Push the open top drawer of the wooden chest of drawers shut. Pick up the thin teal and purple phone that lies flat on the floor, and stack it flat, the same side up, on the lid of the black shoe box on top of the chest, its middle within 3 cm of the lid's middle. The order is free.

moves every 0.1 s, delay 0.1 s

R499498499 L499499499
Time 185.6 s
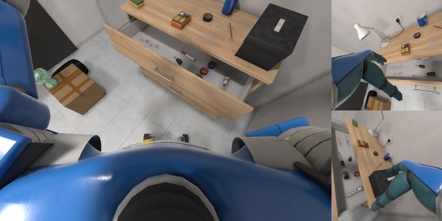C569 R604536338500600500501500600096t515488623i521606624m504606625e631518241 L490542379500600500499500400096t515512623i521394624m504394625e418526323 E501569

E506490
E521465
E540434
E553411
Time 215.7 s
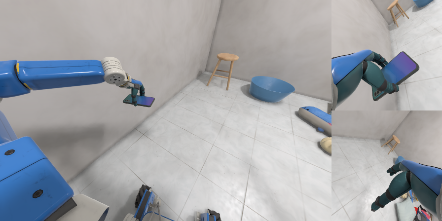C542 R628544298500600500529500596096t515488623i521606624m504606625e627525198 L463584376501600502476502403072t515495625i521408626m504407626e388529303 E517541

L493467502
L497487500500499501500
hold
hold
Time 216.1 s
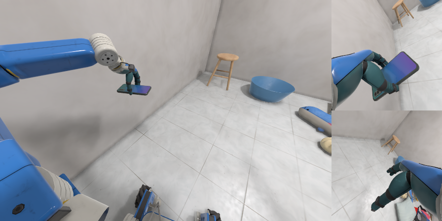C542 R628543298500600500529500596096t515488623i521606624m504606625e627525198 L460571377501600502480502402072t515495625i521408626m504407626e388525301 E517541

hold
R500497499 L500497500
R500494499e500496501 L500494500e501495500
R499490499e500491501 L500490499e500490500
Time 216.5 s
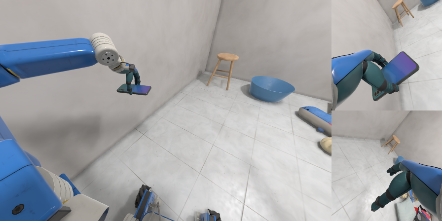C542 R628543298500600500529500596096t515488623i521606624m504606625e627525198 L461571377500600502480502402072t515495625i521408626m504407626e388525301 E517541

R499487499e500487500 L500486499e500487500
R500484499e500485500 L500484499e500485501
R500482499e500483501 L500481500e500483501
R500478499e500480501 L500478499e500481500
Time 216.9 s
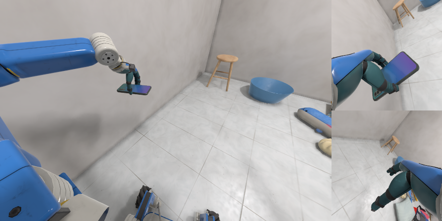C542 R628543298500600500529500596096t515488623i521606624m504606625e627526198 L461571377500600502480502402072t515495625i521408626m504407626e388526301 E517541

R500475499e501479502 L499474499e500480500
R500473499e501478503 L499471499e500478500
R499474499e500477502 L500473499e500477500
R499478499e500478501 L500477499e500478500
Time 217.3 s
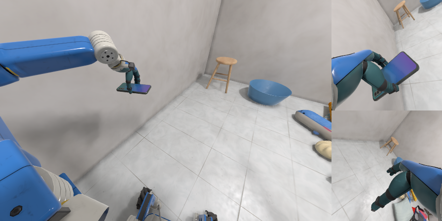C542 R628541298500600500530500596096t515488623i521606624m504606625e627526198 L461569377500600502480502402072t515495625i521408626m504407626e388526301 E517541

R499478499e500478501 L500477499e500479501
R500477499e500478500 L500477500e500478501
R500476499e500477501 L500475499e500478500
R500477499e500478501 L500476499e500478500
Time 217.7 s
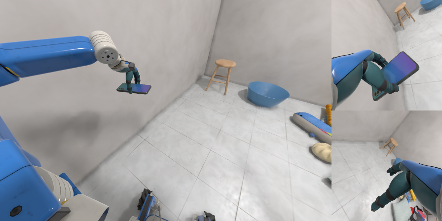C542 R628542298500600500530500596096t515488623i521606624m504606625e627526198 L461569377500600502480502402072t515495625i521408626m504407626e389526301 E517541

R499478499e500478501 L499477499e500479500
R499476499e500478501 L500477499e500479500
R500477499e500479501 L500476499e500479500
R500479499e501480501 L500478499e500480500
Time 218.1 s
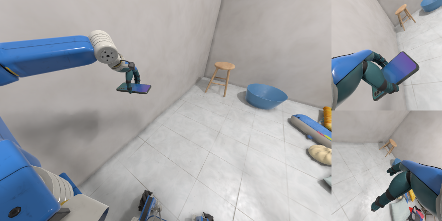C542 R628541298500600500530500596096t515488623i521606624m504606625e627526198 L461569377500600502480502402072t515495625i521408626m504407626e388526301 E517541

R500479499e500479501 L500478499e500479500
R499479499e500479501 L500478499e500480500
R500479499e500480501 L499478499e500481500
R500480499e500481501 L499480500e500481501
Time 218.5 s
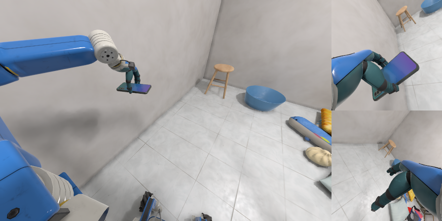C542 R628541298500600500530500596096t515488623i521606624m504606625e627526198 L461569377500600502480502402072t515495625i521408626m504407626e389526301 E517541

R499480499e500480501 L500479500e500480501
R499479499e500479500 L500478499e500480501
R500477499e500479501 L500476499e500479500
R500479499e500480501 L499478499e500480500
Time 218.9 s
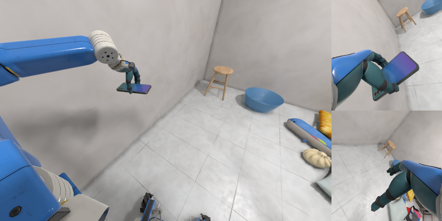C542 R628542298500600500529500596096t515488623i521606624m504606625e627526198 L461569377500600502480502402072t515495625i521408626m504407626e388526301 E517541

R500479499e500480501 L500478499e500480500
R499479499e500481501 L500479499e500481500
R499480499e501482501 L500480499e500482500
R499480499e501481501 L499480499e500482501
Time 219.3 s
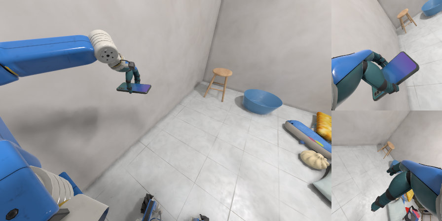C542 R628541298500600500530500596096t515488623i521606624m504606625e627526198 L461569377500600502480502402072t515495625i521408626m504407626e389525301 E517541

R500478499e500479500 L500477499e500479500
R500478499e500479500 L500477499t502479499e500479500
R500480498e500480500 L500478499e500481500
R499480499e500480500 L499480499e500481500
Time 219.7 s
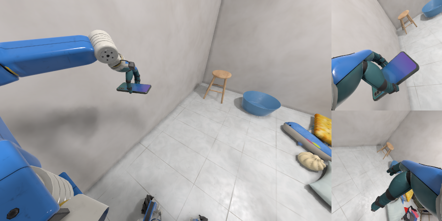C542 R628542298500600500530500596096t515488623i521606624m504606625e627526198 L461569377500600502480502402072t515495625i521408626m504407626e389526301 E517541

R500479499e501480501 L499478499e500480500
R499477499e501479501 L500477499e500479500
R499477499e500478501 L500477499e500479501
R500478499e500479501 L500476499e500479500
